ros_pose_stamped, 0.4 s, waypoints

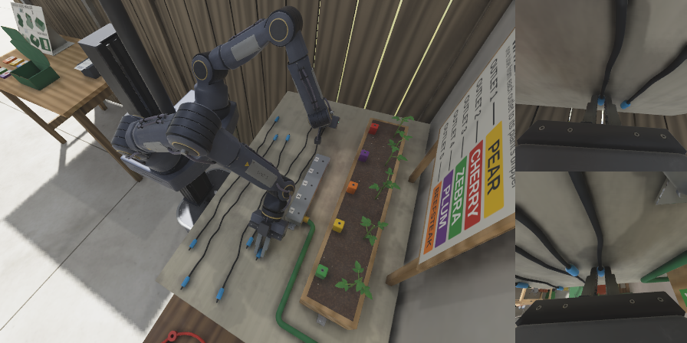R 513 -276 16, 1 -71 -70, 100 1 0, 13. L 511 364 16, -1 71 -70, -100 -2 0, 13. Base. Camera 679 -437 769, -35 46 -81, 87 48 -10
right_pose: {position: {x: 0.5127, y: -0.2756, z: 0.0155}, orientation: {x: 0.648, y: 0.657, z: -0.272, w: 0.274}}
right_gripper: {position: 0.0126}
left_pose: {position: {x: 0.5110, y: 0.3637, z: 0.0155}, orientation: {x: -0.658, y: 0.647, z: 0.274, w: 0.270}}
left_gripper: {position: 0.0126}
base: {forward: 0.0000, left: 0.0000, turn_left: 0.000}

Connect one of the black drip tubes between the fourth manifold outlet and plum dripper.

right_pose: {position: {x: 0.5206, y: -0.2427, z: 0.1255}, orientation: {x: 0.764, y: 0.619, z: -0.108, w: 0.149}}
right_gripper: {position: 0.0004}
left_pose: {position: {x: 0.5146, y: 0.3306, z: 0.1235}, orientation: {x: -0.771, y: 0.610, z: 0.112, w: 0.148}}
left_gripper: {position: 0.0001}
base: {forward: 0.0001, left: 0.0000, turn_left: 0.000}
